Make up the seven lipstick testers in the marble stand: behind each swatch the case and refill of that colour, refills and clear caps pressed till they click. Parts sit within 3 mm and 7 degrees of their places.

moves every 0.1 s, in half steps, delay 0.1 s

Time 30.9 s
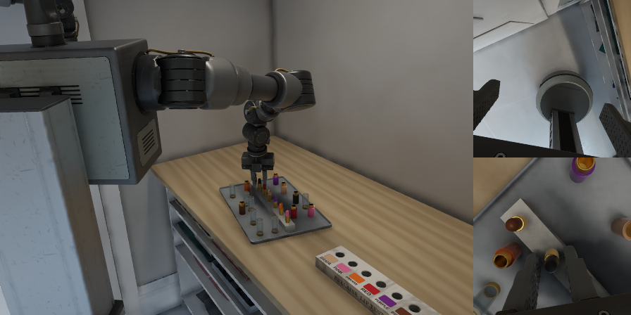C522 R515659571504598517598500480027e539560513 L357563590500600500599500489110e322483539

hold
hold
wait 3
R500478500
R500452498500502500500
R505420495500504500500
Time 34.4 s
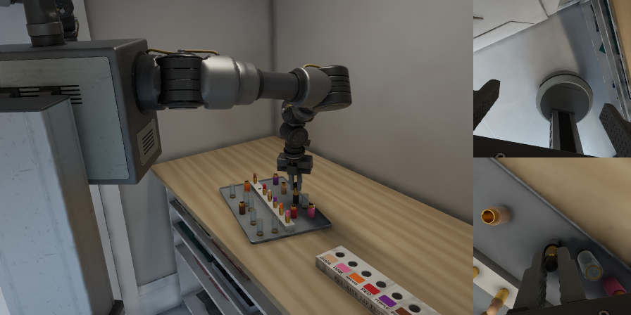C522 R545654551506598517593500463014e557554489 L357562590500600500599500489110e322483539

hold
hold
R502516498
R502502498
R502488498
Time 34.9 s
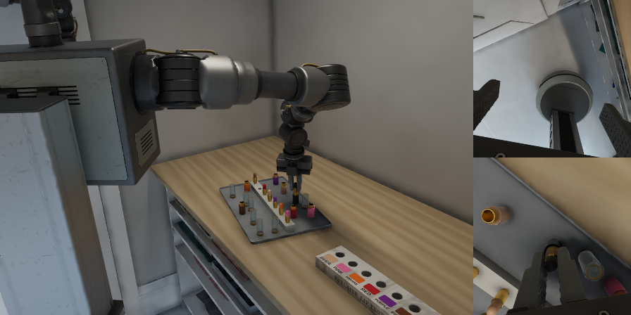C522 R545654551507598517593500463014e557554490 L357563590500600500599500489110e322483539

R500476498
R500474500
hold
R498494500
hold
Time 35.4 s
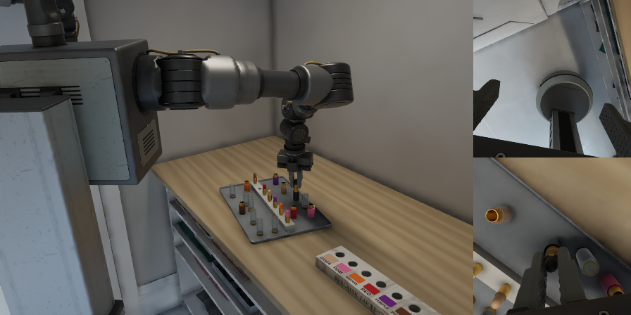C522 R545651551506598516593501463014e558552489 L357562590500600500599500489110e322483539

hold
hold
hold
hold
R498512498
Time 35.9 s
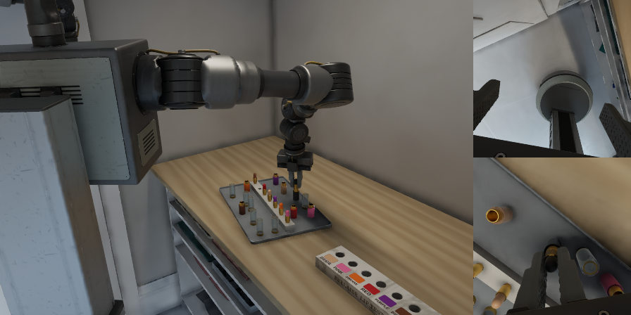C522 R545651551506598516593501463014e558552489 L358563590500600500599500489110e322483539

R500524500
R500524500
R500514500500502500511
hold
hold
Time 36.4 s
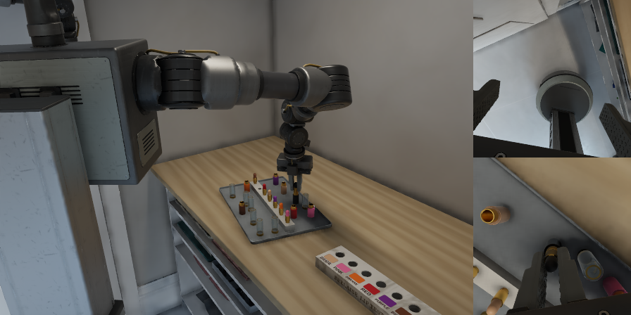C522 R545654551506598516593500463014e557554490 L357563590500600500599500489110e322483539

hold
R502496500
R500480500
R500458500
R500432498
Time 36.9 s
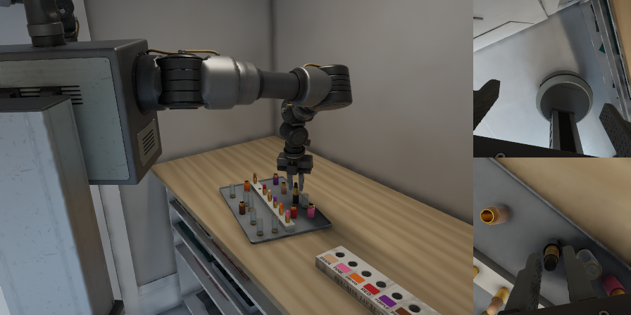C522 R545653551506599516593500462025e557554489 L357563590500600500599500489110e322483539

R503420492500500500509
R512436478500502500500
R521466463500506500500e517478464
R527512454498508500500e515494462
R526544458500510500500e509506473
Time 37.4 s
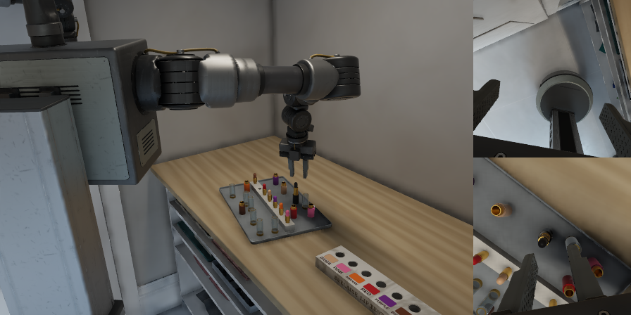C522 R547640546507598516592500460034e561547483 L357563590500600500599500489110e322483539

R519554465500508500500e503518484
R514544476500508500500
R506524487
hold
hold
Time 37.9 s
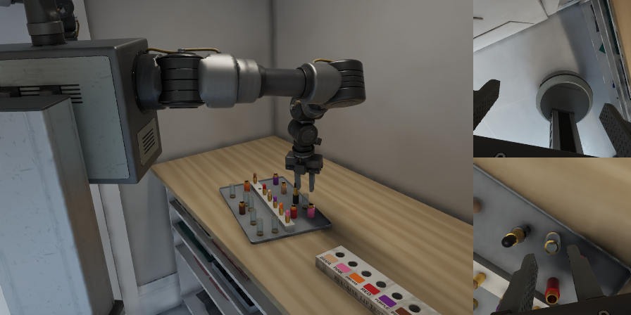C522 R551649540508599515589500455034e562549479 L357563590500600500599500489110e322483539

hold
hold
R503512505
R504526509
R504542509
R501546504
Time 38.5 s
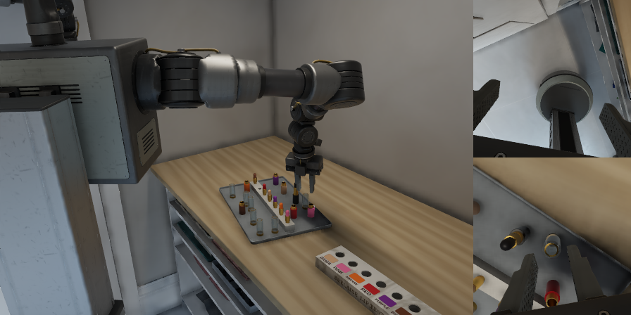C522 R552651541508598516589500455034e561550480 L357563590500600500599500489110e322483539

R500542502
R500532498
R500520498
R498510500
R498504500
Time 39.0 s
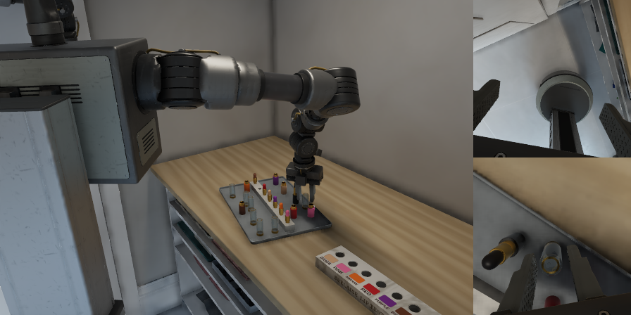C522 R552660541508599515589500455034e560555482 L357563590500600500599500489110e322483539

R500502500
hold
R500500500500502500466
hold
hold
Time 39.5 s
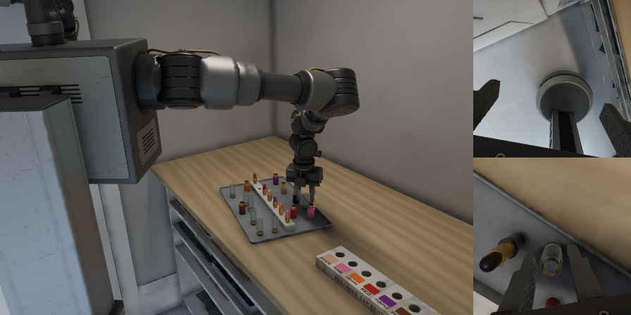C522 R552660541508598516589500455034e560555483 L357563590500600500599500489110e322483539

hold
hold
hold
hold
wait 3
R500480500
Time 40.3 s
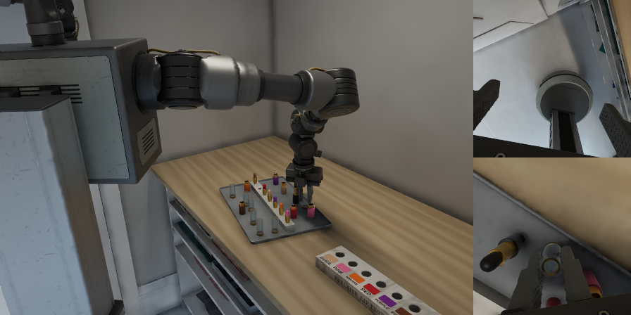C522 R552660541508598515589500454021e559555483 L357563590500600500599500489110e322483539

R500458500
R499430504
R495414507
R490404512
R482410521e503460509
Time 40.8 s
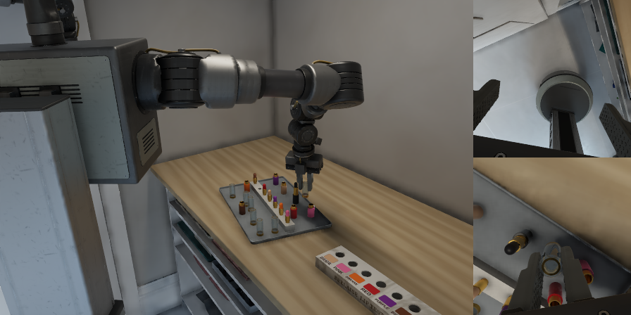C522 R551647542508598516589500455021e561550480 L357563590500600500599500489110e322483539

R474428534
R468456543
R471490537
R481516525
R492520511
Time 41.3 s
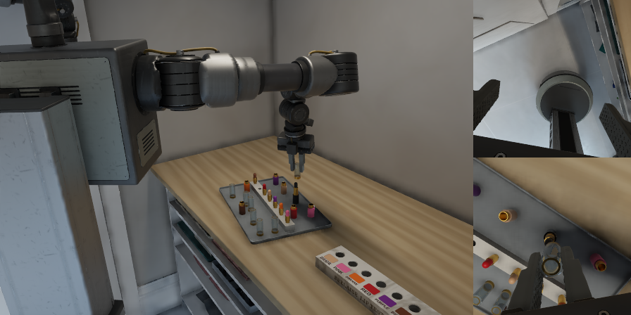C522 R545636550508599515589500454021e560545485 L357563590500600500599500489110e322483539

R497510504
hold
hold
hold
hold
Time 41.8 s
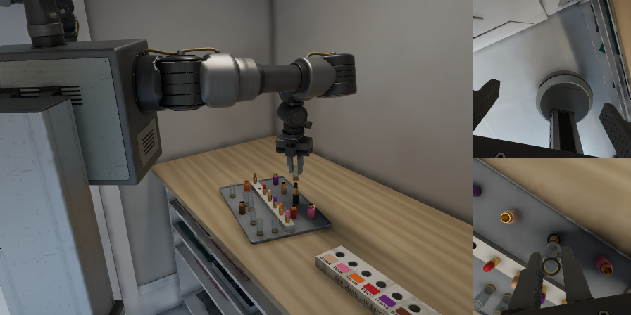C522 R545638550508598516589500454021e559546487 L357563590500600500599500489110e322483539

R500512500
R500524498
R500536498
R500540500
R500544500
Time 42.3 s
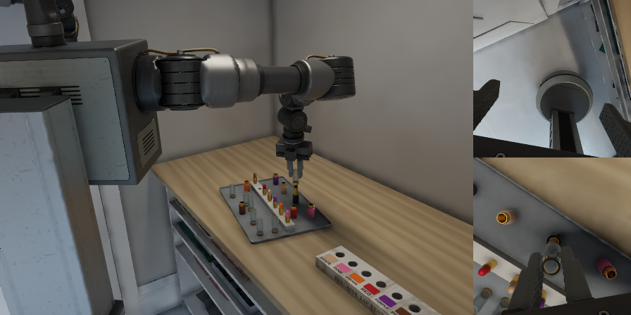C522 R545643550508599515589500455021e559548488 L357563590500600500599500489110e322483539

R500542500
R500536500
R500528500
R500526500
R500526500
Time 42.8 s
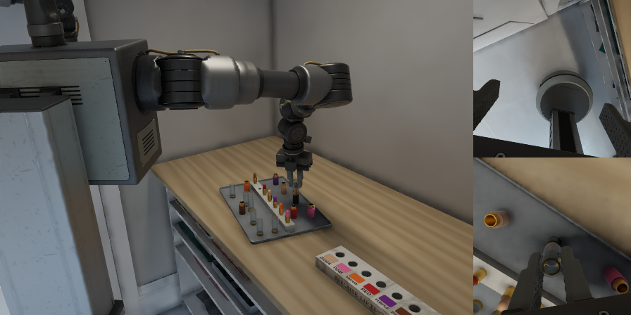C522 R545651551508599515589500455021e557552490 L357563590500600500599500489110e322483539

R500526498
R500528500
R500530500
R502528500
R502516500
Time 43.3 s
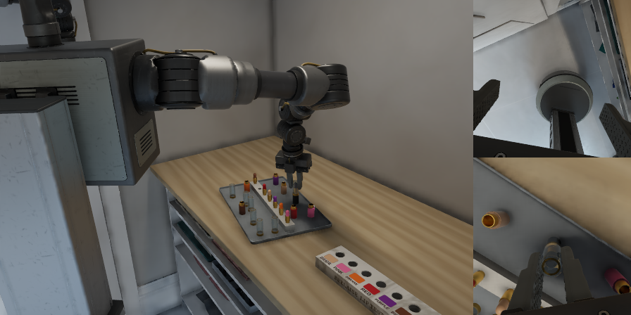C522 R545652550509598516589499454021e557554490 L356562589500600500599500489110e322483539

R502502500
R500488500
R500476500e505480497
R500474498
hold
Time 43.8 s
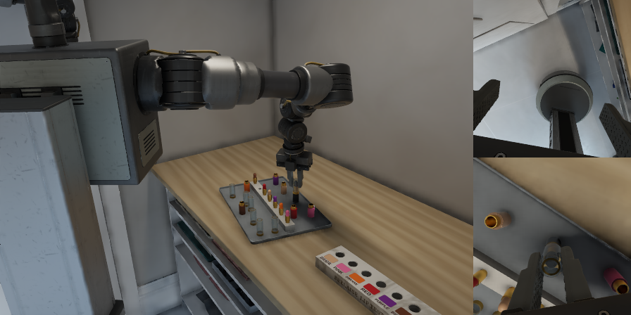C522 R545650551508599515589500455021e557552489 L358563591500600500599500489110e322483539

hold
hold
hold
R500500502
hold
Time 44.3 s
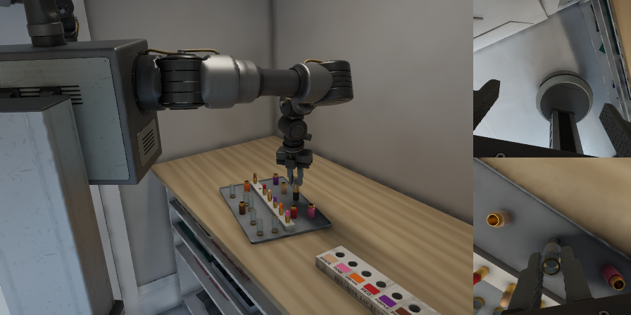C522 R545649551508599515589500454021e558551489 L357563590500600500599500489110e322483539

R496498501
hold
hold
hold
R504480489500506500500
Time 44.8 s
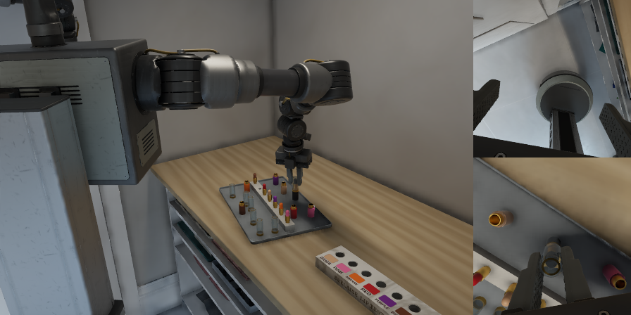C522 R545649551508598515589500454021e557551490 L357563590500600500599500489110e322483539

R509458471500514500500
R521444441500518500500
R528450412500520500500
R536460391500520500500
R539468385500520500500
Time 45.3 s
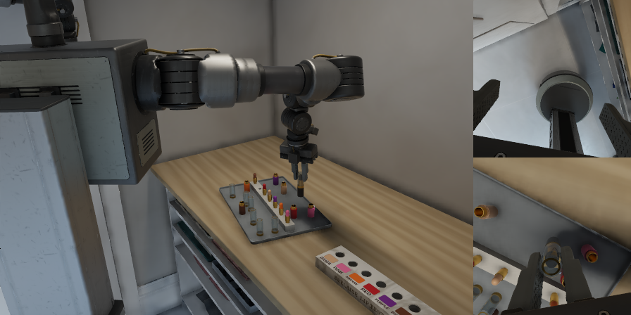C522 R548639539510598515583500445021e562547480 L357563590500600500599500489110e322483539

R539478383498520500500
R537482385498520500500
R537486387500520500500
R539488385500520500500
R539492383500520502500
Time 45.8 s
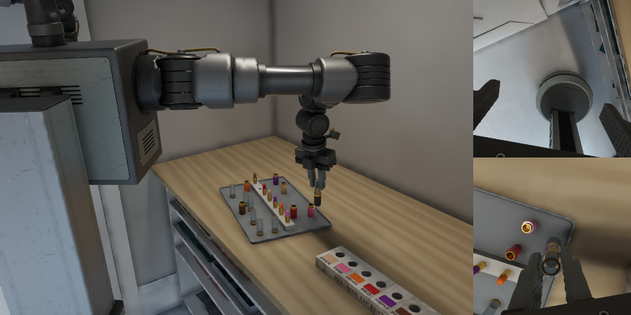C522 R557635512512598513573500432021e567542454 L357563590500600500599500489110e322483539

R540494381500520502500
R537496383500520500500e484478385
R539498383500520500500e478482386
R537500383500520500500e471486389
R539500385500518500500
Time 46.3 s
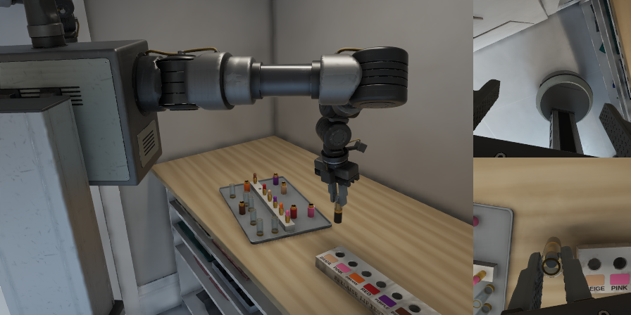C522 R567633485514598511561500421021e564536427 L357563590500600500599500489110e322483539

R537502383498518500500
R539502383498520500500
R539504383500520500500
R539506385500520500500e452490416
R539508383500520500500e451492422
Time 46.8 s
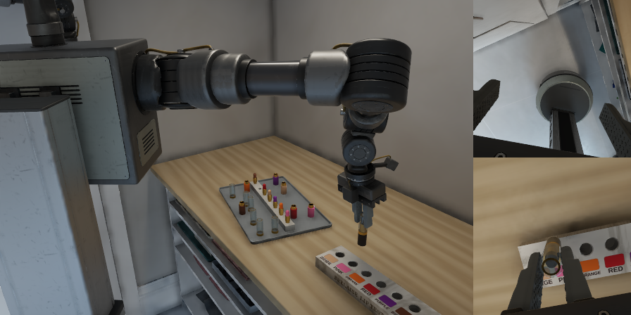C522 R576634458515599508548500412021e555531405 L357563590500600500599500489110e322483539

R537508385500520498500
R537510383500520498500
R537512385500520500500
R539514385500520500500
R539516387500520500500
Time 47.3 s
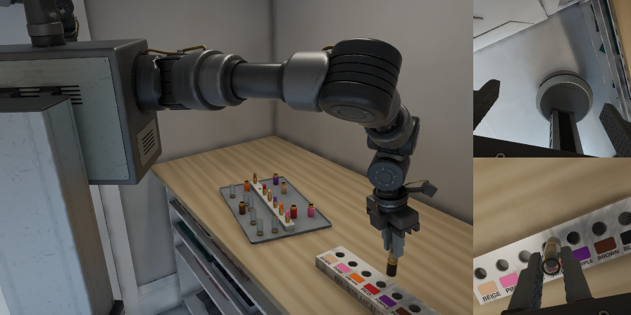C522 R584637431516599506533500406021e545529389 L357563590500600500599500489110e322483539

R536518391498520500500
R533518398498520500500e476516473
R526514421500518500500
R519512440500518500500
R510506469500512500500
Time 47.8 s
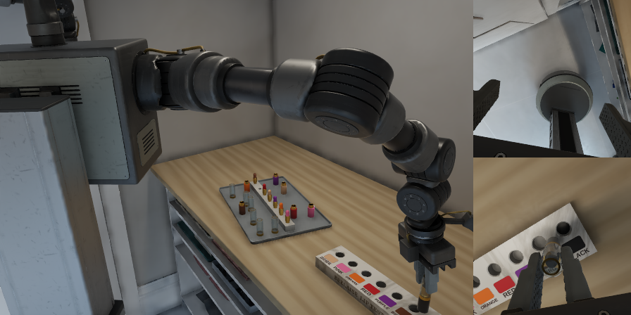C522 R592641408517599504518501402021e539532383 L357562590500600500599500489110e322483539

R504502489
hold
hold
hold
R512504500
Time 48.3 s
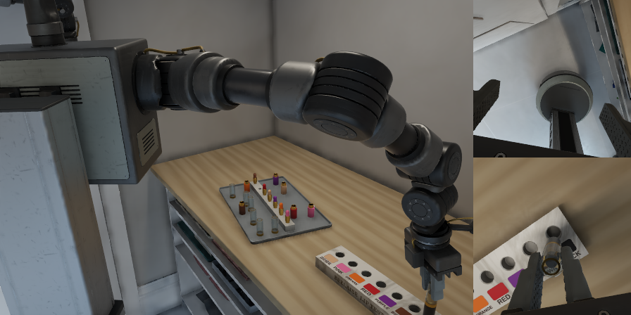C522 R593641405517599503514500401021e538533382 L357563590500600500599500489110e322483539

R522510502
R520514502
R510514502
R502514500
R500516500
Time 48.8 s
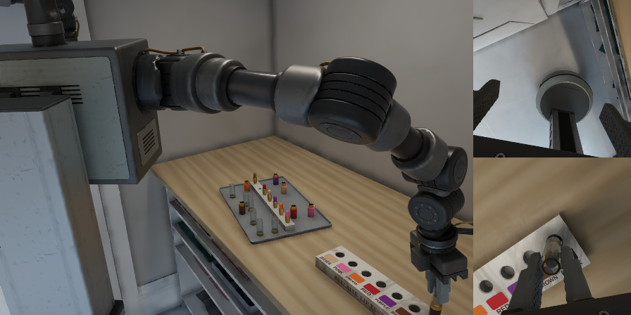C522 R596644405517599503514500401021e541535384 L358563590500600500599500489110e322483539

R498522500
R498524500
R500522502
R500516502500500500500
hold
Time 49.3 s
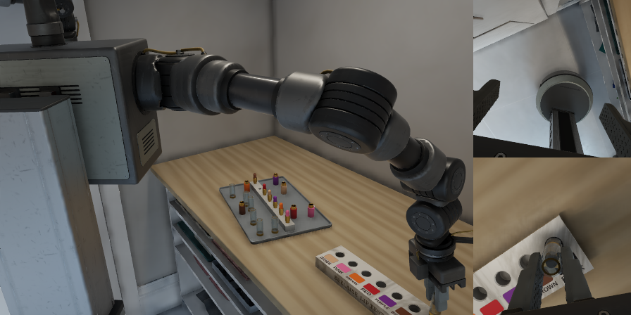C522 R596649405517599502514500401021e541539385 L358563590500600500599500489110e322483539

hold
hold
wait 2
R500500500500500500511
hold
hold
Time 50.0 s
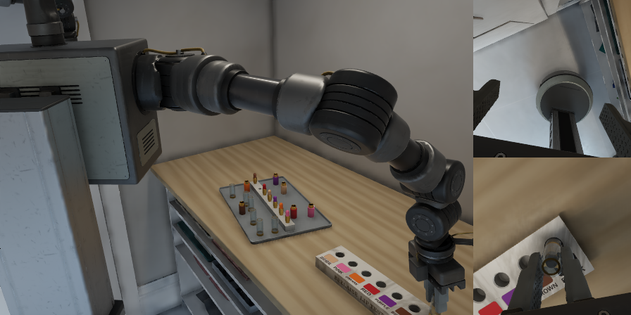C522 R596649405517598502514500401021e542539385 L357563590500600500599500489110e322483539

hold
R498486500
R500460500
R498428500
R497400504
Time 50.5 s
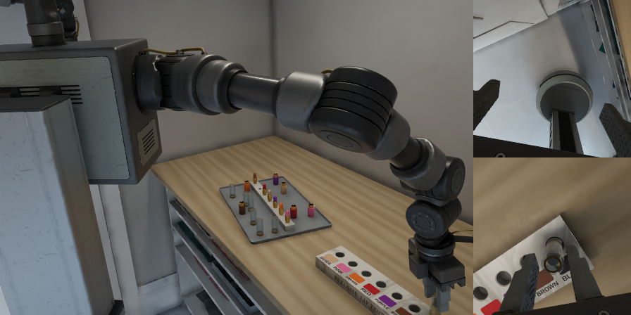C522 R596647406517598502514500401032e541538385 L358563590500600500599500489110e322483539

R488404530500496500495
R475440571500488500500
R462482607502480500500
R458504622502476500500
R457510624500476502500
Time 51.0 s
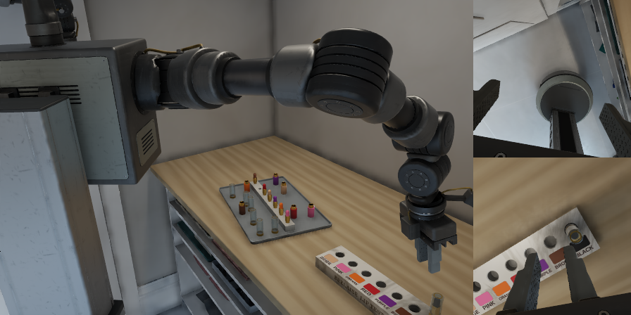C522 R592631416518598503520500402027e540526384 L357563590500600500599500489110e322483539

R458512622500476502500
R455514624500476500500
R454514622500476500500
R452514619500476500500e545524563
R452516621500476500500
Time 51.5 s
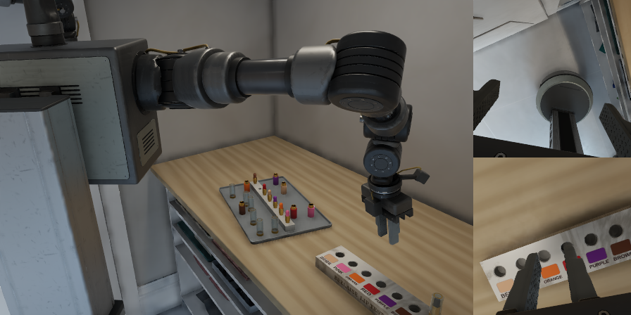C522 R582633445516598506539500408027e550528396 L357563590500600500599500489110e322483539

R454516622502476500500
R452516621500476500500
R450514619500476500500
R448516619500476500500
R447516614500476500500
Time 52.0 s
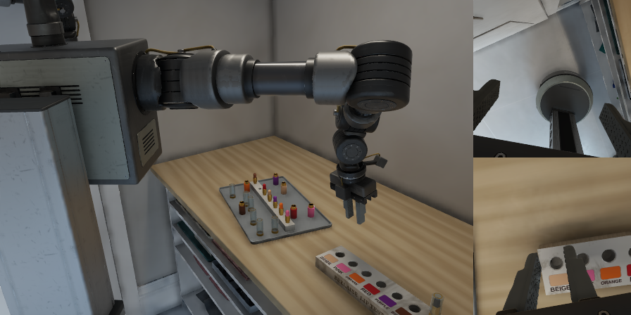C522 R571637473515598509556500417027e561534416 L357563590500600500599500489110e322483539

R446516616502476502500
R444514616500476500500
R444514618500476500500
R441514615500476500500
R441516613500476500500
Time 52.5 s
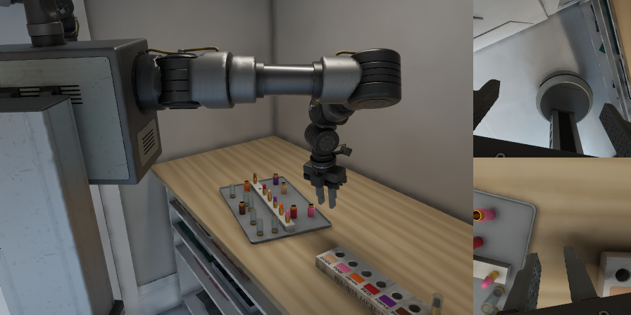C522 R559641500512598512571500430027e567540442 L357562590500600500599500489110e322483539

R439514615500476500500
R439514615500476500500e484524623
R437514613502478500500e476514622
R435514612502476500500e468514620
R435512610500476500500
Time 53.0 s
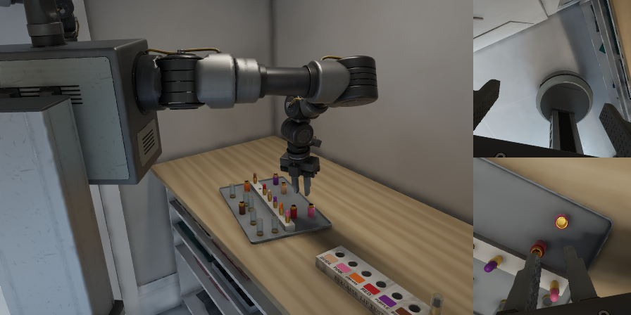C522 R545645527510599514583500444027e564546471 L357563590500600500599500489110e322483539

R434512608500476500500
R434510608500476500500
R432510608500478500500
R431508612500476500500
R429508609502476500500
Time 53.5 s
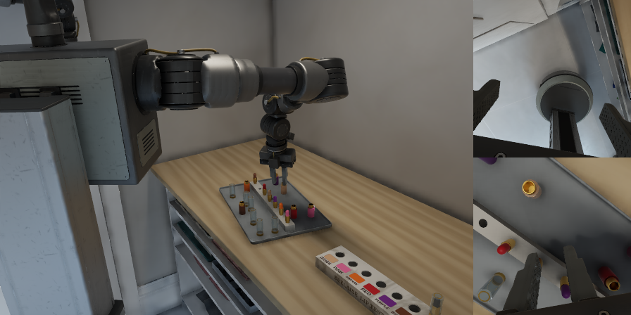C522 R529647552507599515592500461027e554550496 L357563590500600500599500489110e322483539

R432506608502476500500e426508594
R435506602502476500500e425502586
R444502587500476498500e430502573
R458502566500476498500e446504549
R472498544502482500500e466502530
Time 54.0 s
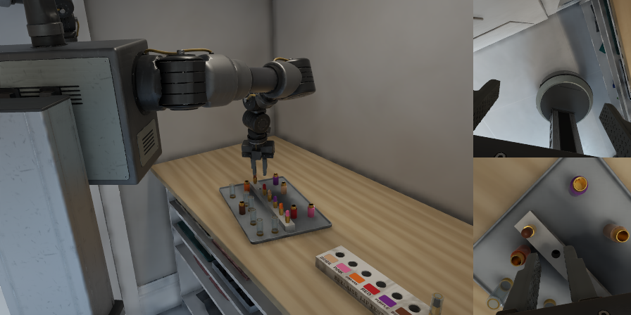C522 R514649577503599517598500480027e537553517 L357563590500600500599500489110e322483539

hold
hold
R500500498500500500500
R500500500
hold
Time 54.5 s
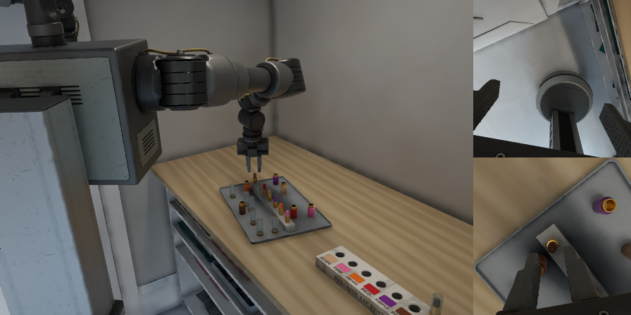C522 R511649582502598517599500488027e533553521 L357563590500600500599500489110e322483539

hold
R501510504
R503522509
R503536507
R501542504
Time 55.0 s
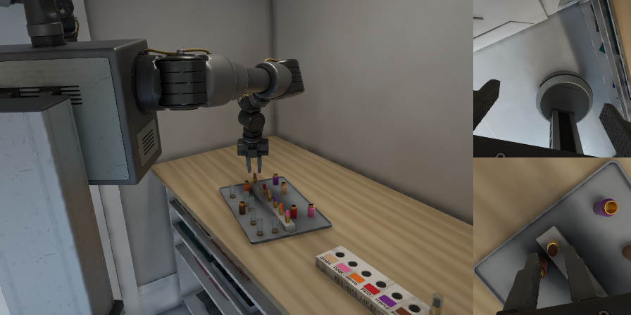C522 R511651583502598517599500488027e532554522 L357563590500600500599500489110e322483539

R502538500
R500528500
R500516498
R498508500
R500502500
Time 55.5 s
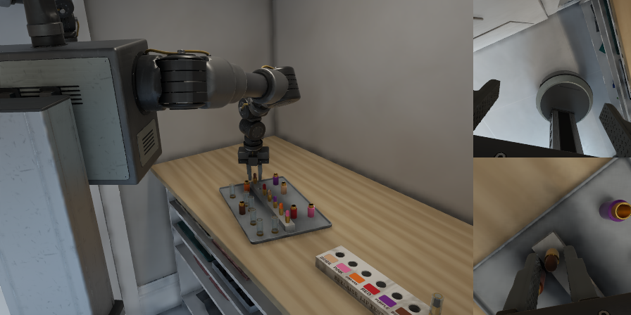C522 R511658583502599517599500488027e530559523 L357563590500600500599500489110e322483539

hold
hold
R500500500500500500473
hold
hold
R500500498
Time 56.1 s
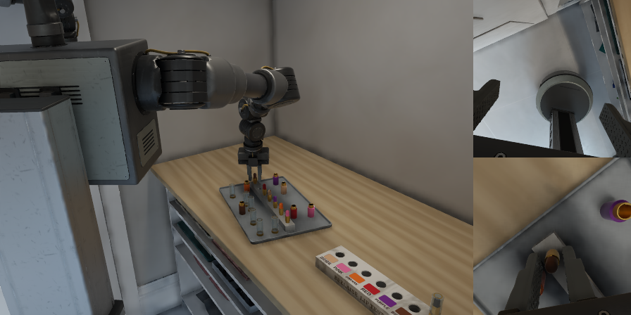C522 R511659584502598517599500488017e529559523 L357563590500600500599500489110e322483539

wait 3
R500500500
hold
hold
R500476500
R500450498
R497416493500502500500
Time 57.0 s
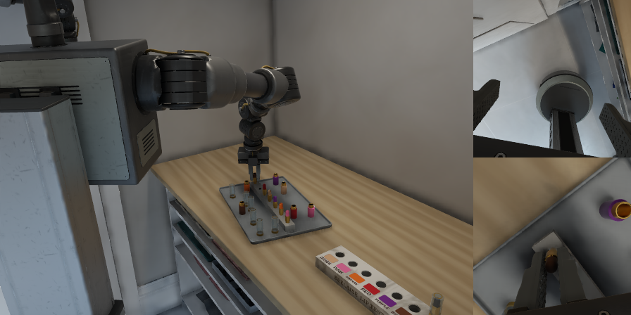C522 R511657583502598517599500488014e530559522 L357563590500600500599500489110e322483539

R494406479500506500500e533440484
R485418447500508500500e544448471
R477448413498510500500e550466458
R470476387498510500500e549486454
R468492382500510500500
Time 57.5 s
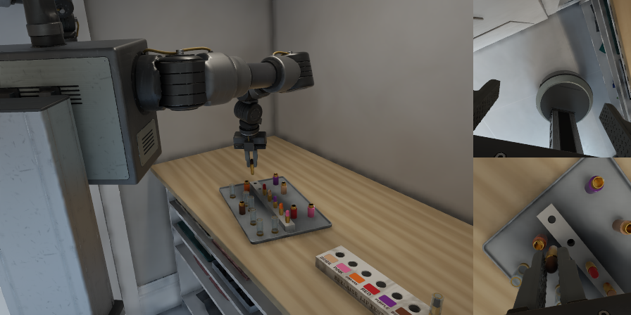C522 R508640572503598517598500482014e538548517 L357563590500600500599500489110e322483539

R466502382500508500500
R466508384498508502500
R467516388498508502500
R471522399498510502500
R480526421500510500500
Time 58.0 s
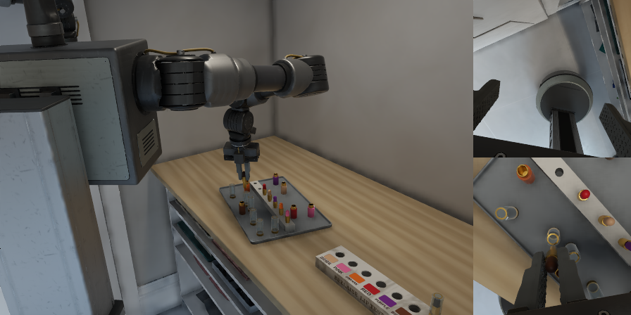C522 R500641546504598517597500476014e546549508 L357563590500600500599500489110e322483539

R485526447500508500500e499518496
R491518470e496508501
R496508489
hold
hold
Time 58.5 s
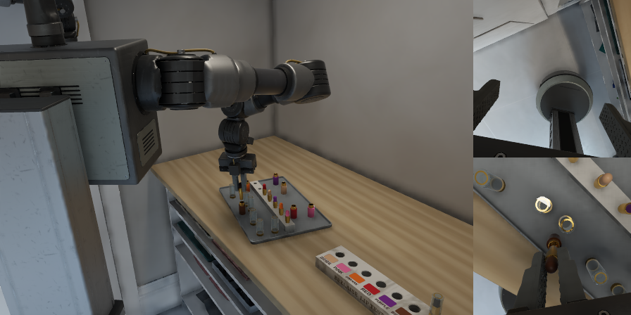C522 R498645537505598517596500471014e547553506 L357563590500600500599500489110e322483539

hold
R500500500500502500500
hold
R500506502
R500512502
R500516500
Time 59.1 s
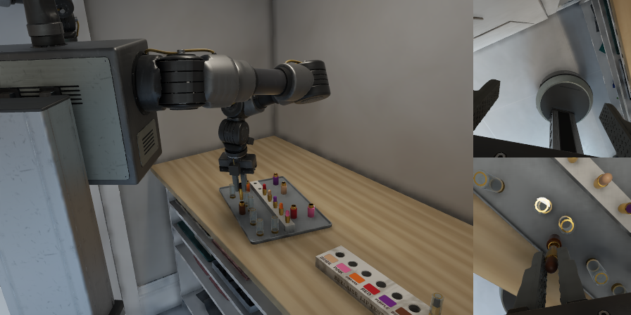C522 R498646537505598517596500470014e547553506 L357563590500600500599500489110e322483539

R500520500
R500526500
R500532500
R500530500
R500526500
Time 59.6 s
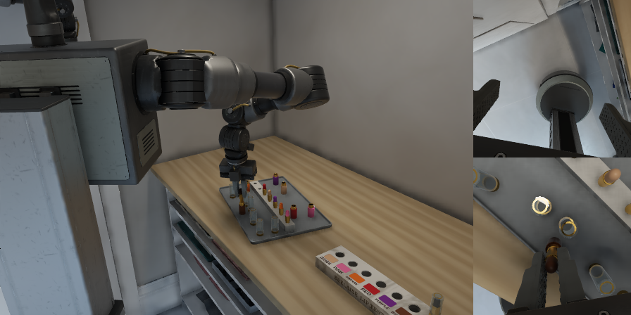C522 R498652537505598517596500471014e546556506 L357563590500600500599500489110e322483539

R500522500
R500524498
R500524498
R500528500
hold
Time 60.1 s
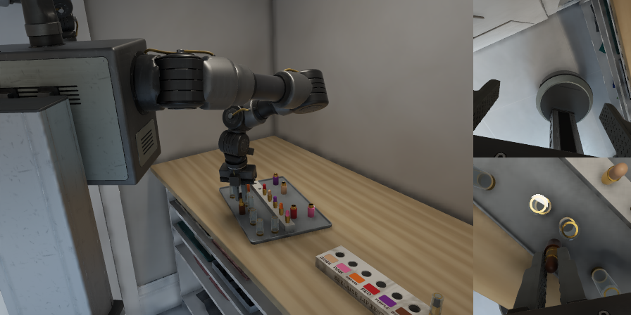C522 R498654537506598518596500470014e546559506 L357562589500600500599500489110e322483539

R502524500
R502514498
R502502498
R500488498
R500476498
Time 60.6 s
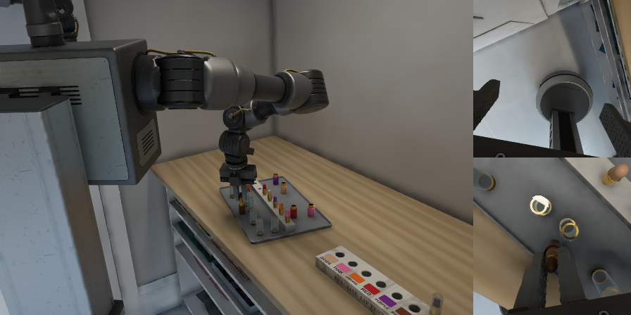C522 R498654537505598517596500471014e546559506 L357563590500600500599500489110e322483539

R500474500
hold
hold
hold
hold
